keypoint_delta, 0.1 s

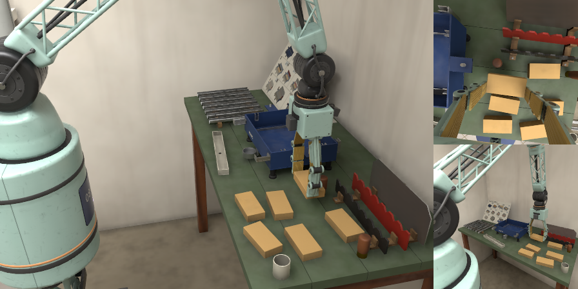R 235 703 1043, 1 100 0, 18 0 -98, 109. Base. Camera 795, -1 49 87, 100 3 0

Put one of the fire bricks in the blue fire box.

R502456512500500492497500508 B500500500
